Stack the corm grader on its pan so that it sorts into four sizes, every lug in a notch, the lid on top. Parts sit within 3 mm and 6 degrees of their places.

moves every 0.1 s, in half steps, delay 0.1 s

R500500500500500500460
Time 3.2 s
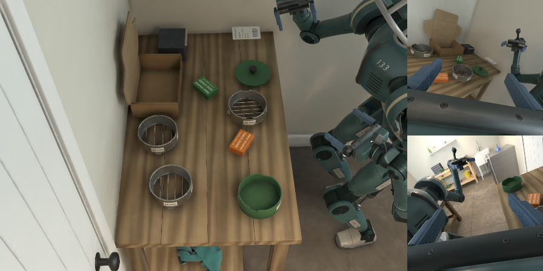C553 R575806598510513401403522493110e603865657 L593803488438507578577487562110e653870450

R482498492505506498460
R452496479513514495460
R433498469519520491460
R429506463522524490460
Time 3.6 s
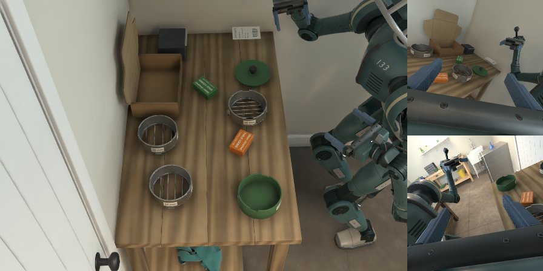C553 R566806594503521402403526502083e599860658 L593803488438507578577487563110e653870450

R431514459524526489460
R438522458524528489462e471466496
R443530456524528489500e474472491
R451536457524528489500e476476490
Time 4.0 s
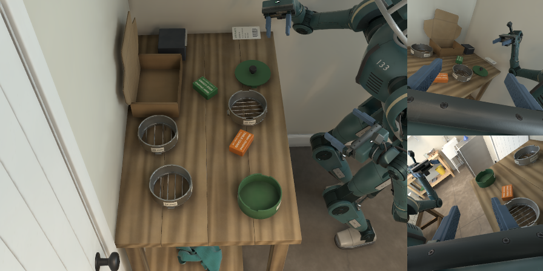C553 R553810585488539409408531526047e593852658 L593803488438507578577487563110e653870450

R457540457524528489500
R462544457524528489500
R467550455524526489500
R471554457524526489500
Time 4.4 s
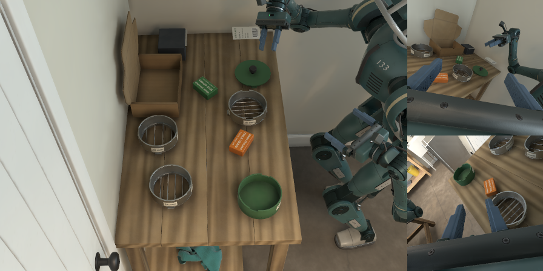C553 R545820576475556421418531548036e588848655 L593803488438507578577487563110e653870450

R477556457524526489500
R480560456525528487500
R482564457525528487500
R483564458524526489500
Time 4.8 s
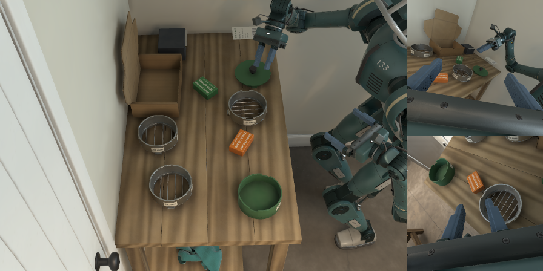C553 R540832567467572439432527569036e583845648 L593803488438507578577487563110e653870450

R487564459524526489500e479498447
R488564458524526489500
R488564458524526489500
R487564459524526489500
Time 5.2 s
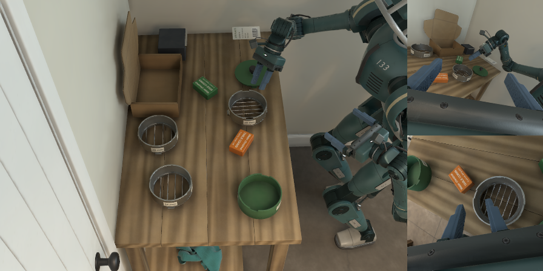C553 R538846558463584460449517584036e579844637 L593803488438507578577487563110e653870450

R490566458524526489500
R491564457524526489500e482480436
R491556461522522490500e485474445
R492546468519520491500e488474451
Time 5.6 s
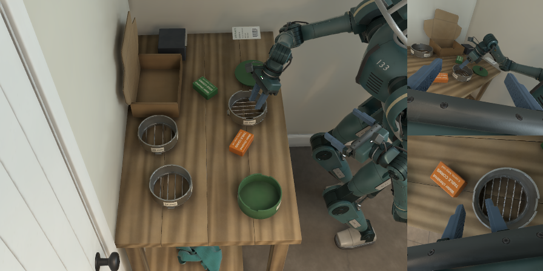C553 R536859550465592483466505594036e576841624 L593803488438507578577487563110e653870450

R495532481513514495500e493482466
hold
R500502500500500500500
R500498500
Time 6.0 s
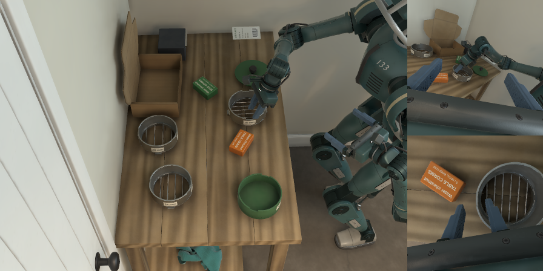C553 R535863547466594491472499596036e575838619 L593803488438507578577487562110e653870450

hold
R500512500
R501530498
R500544500
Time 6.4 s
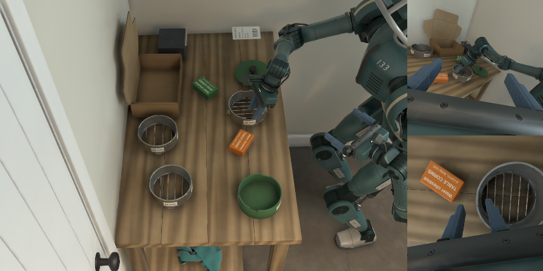C553 R535866547467594490472500596036e575840620 L593803488438507578577487562110e653870450

R498546499499500497492
R500546500
R501542498
R501530498
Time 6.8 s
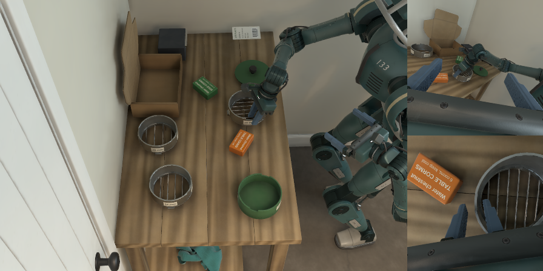C553 R535875547468594490472501596028e576843621 L593803488438507578577487562110e653870450

R500512500
hold
R500500500500500500472
hold
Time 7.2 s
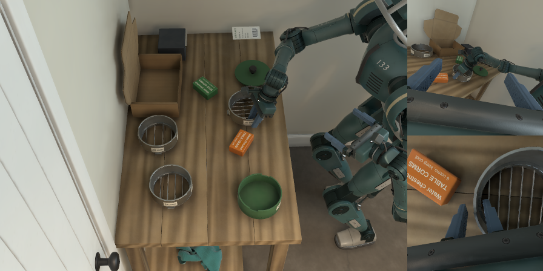C553 R535877547468594490472501596020e577845621 L593803488438507578577487562110e653870450

hold
hold
hold
hold
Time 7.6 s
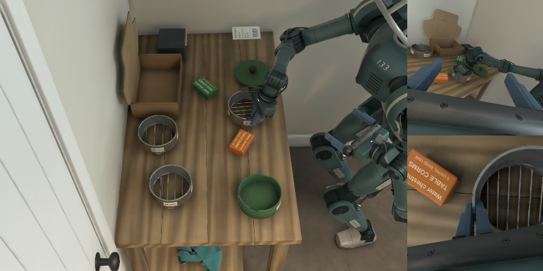C553 R535877547467594490472500596006e577845621 L593803488438507578577487562110e653870450

R500466500
R504434500498498499500
R518418495499488502500
R536426487501476503500
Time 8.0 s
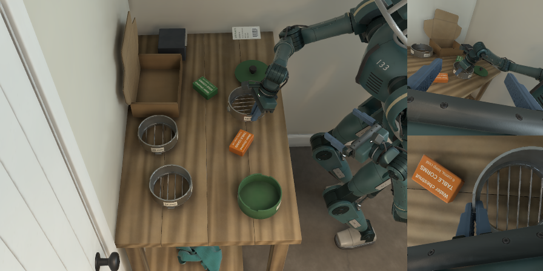C553 R537867546468594488468501595006e575840621 L593803488438507578577487562110e653870450

R547440483502468501500
R551456483502466501500e491468507
R554468482502464501500e492470509
R551472483500464500500e494478504
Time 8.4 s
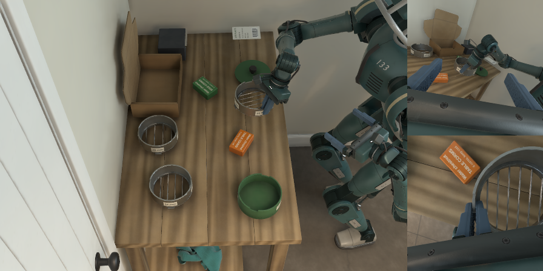C553 R547857543471594481446500584006e573834622 L593803488438507578577487562110e653870450

R554472482500464500500e493470506
R554474482500466500500e493468506
R554474482502466501500
R551476483502466501500
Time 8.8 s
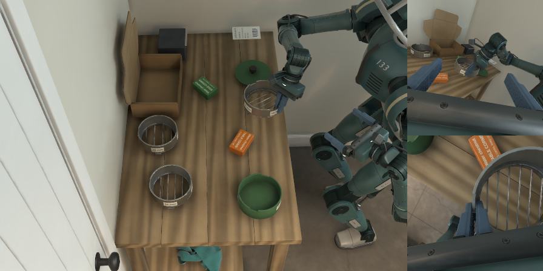C553 R558851539477594474427501568006e572829622 L593803488438507578577487562110e653870450

R545476487499470502500
R535482489499476502500
R520488494500486500500
hold
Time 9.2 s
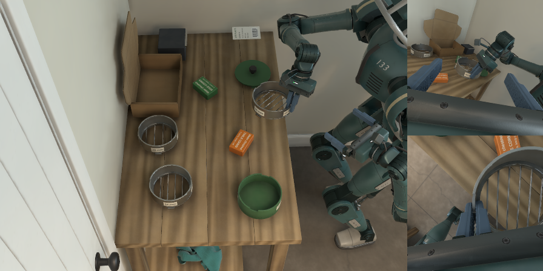C553 R565848537481594470416501554006e572828621 L593803488438507578577487562110e653870450

hold
hold
R500500500 B502501504
R500500500501500503500 B508505514
B517511530
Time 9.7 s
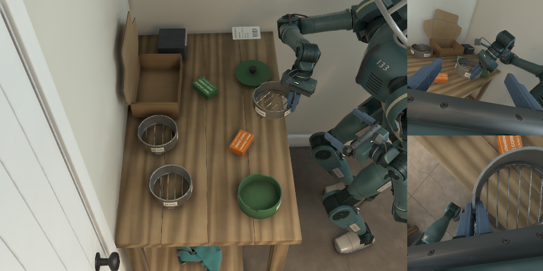C553 R565847535482594470415501553006e570828618 L593803487437507578577487563110e653870449

B526517545
B533521558
B537525566
B540527572
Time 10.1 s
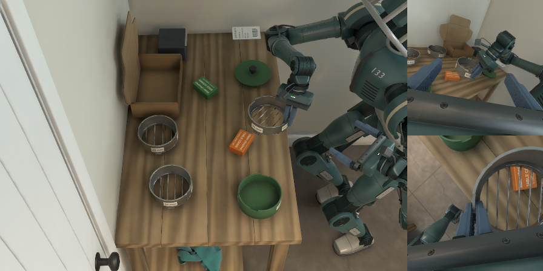C553 R560847513486594468409500541006e551828593 L594803469427507568567487573110e659870439

B541527573
B539526571
B535524564
B529520553
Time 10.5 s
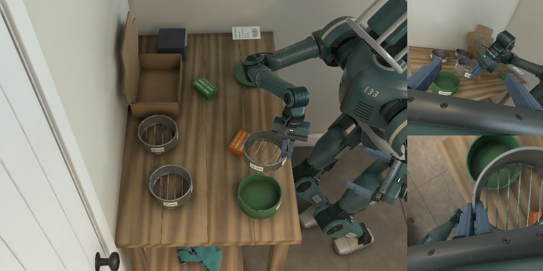C553 R557848479493594466402500521006e532828556 L599803443414507551550487586110e670870428

B523515540
B515509526
hold
hold
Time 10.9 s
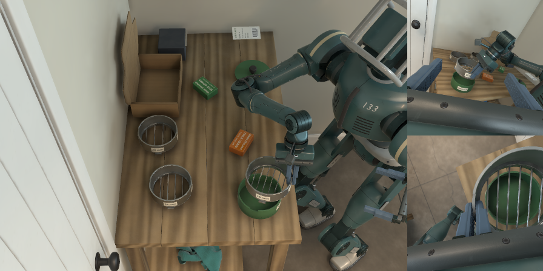C553 R558848461497594465401500510006e526828539 L604803430409507542541487590110e675870423

hold
hold
hold
hold
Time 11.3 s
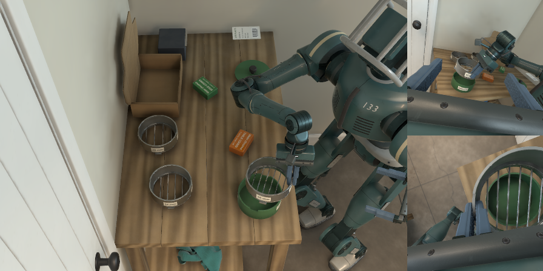C553 R559847462496594465401500511006e527828540 L604803431410507542541487590110e675870424

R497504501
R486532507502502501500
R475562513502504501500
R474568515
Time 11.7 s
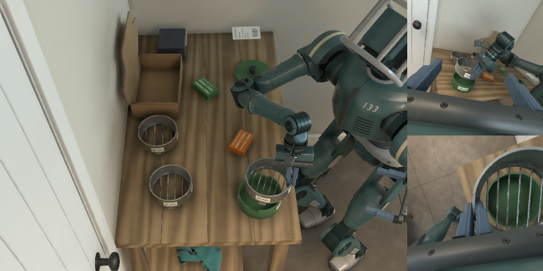C553 R557852463496594466401500511006e526831543 L604803431410507542541487590110e675870424

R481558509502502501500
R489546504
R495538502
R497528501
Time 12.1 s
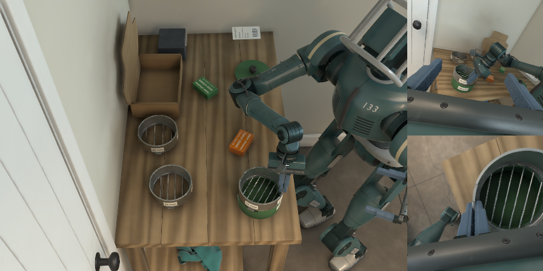C553 R554862464495594466401499512003e526835547 L605803431410507542541487590110e675870424

R497532503503500499529
hold
hold
hold
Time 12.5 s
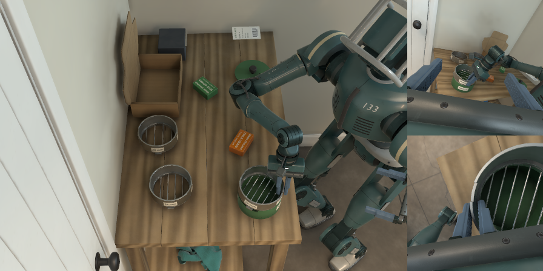C553 R553867465495594467401499513021e526837548 L604803431410507542541487590110e675870423

hold
hold
hold
hold
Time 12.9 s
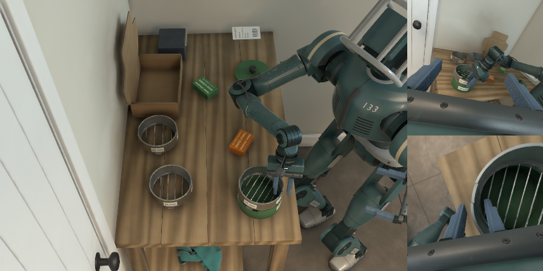C553 R553866465495594467401499512032e526837548 L604803431410507542541487590110e675870423

hold
hold
hold
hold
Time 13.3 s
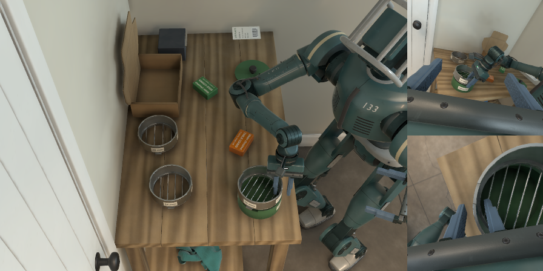C553 R553866465495594467401499512032e526837548 L604803431410507542541487590110e675870423

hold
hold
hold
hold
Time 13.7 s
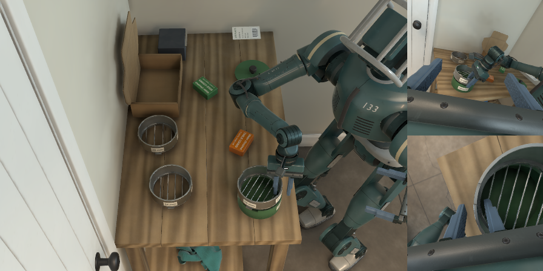C553 R553866465495594467401499512032e526837548 L604803431410507542541487590110e675870423

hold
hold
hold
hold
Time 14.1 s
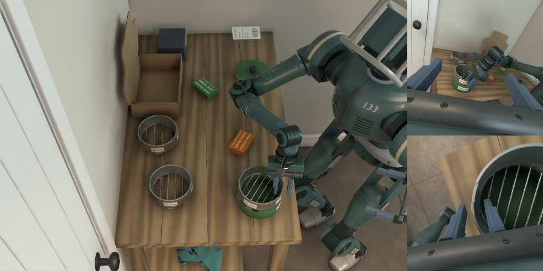C553 R553866465495594467401499512032e526837548 L604803431410507542541487590110e675870424

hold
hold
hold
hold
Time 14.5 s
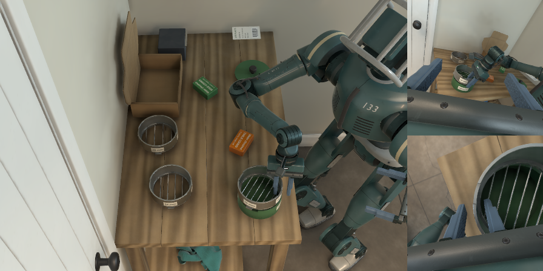C553 R553866465495594467401499512032e526837548 L604803431410507542541487590110e675870424

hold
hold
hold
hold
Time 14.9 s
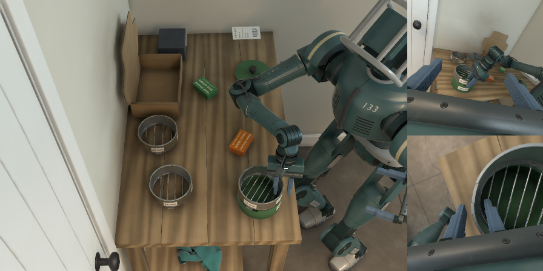C553 R553866465495594467401499512032e526837548 L604803431410507542541487590110e675870423

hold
R500492500
R500486500499500497468
R501488498
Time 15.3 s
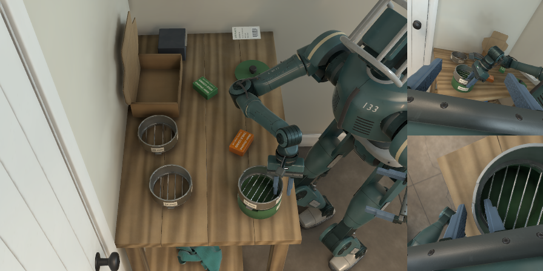C553 R553865465495594467401500512032e526837548 L604803431410507542541487590110e675870423

hold
R500500500
hold
hold
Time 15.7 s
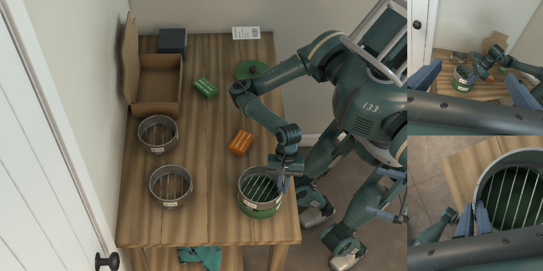C553 R553864465496594466401501513004e526836548 L604803431410507542541487590110e675870423

hold
hold
R499498502499496502500
R499496506501490503500
R502496512499484502500
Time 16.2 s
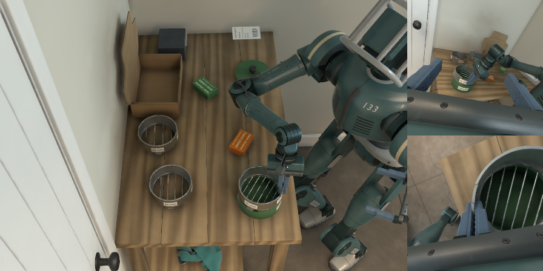C553 R553864465496594466401500511003e525836548 L604803431410507542541487590110e675870423

R503498514499480502500
R501500513500482500500
R500500511500484500500
R499504506
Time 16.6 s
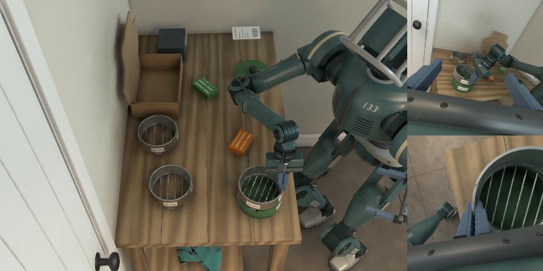C553 R554864468501594466400500497003e524837552 L604803431410507542541487590110e675870423

R499510502
R500512500
R500510500501500503529
hold
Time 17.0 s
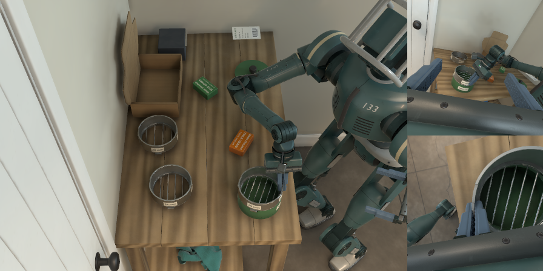C553 R553866468502594466400500495003e525837552 L604803431410507542541487590110e675870423

R500504500500500500500
hold
R500500500
hold
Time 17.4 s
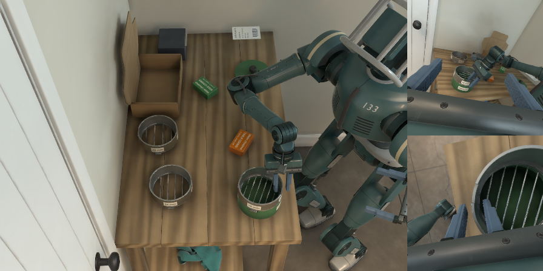C553 R553866468501594466400500495032e525838552 L604803431410507542541487590110e675870424

hold
hold
R500466500
R495434502500502500504
R470434509500514500500
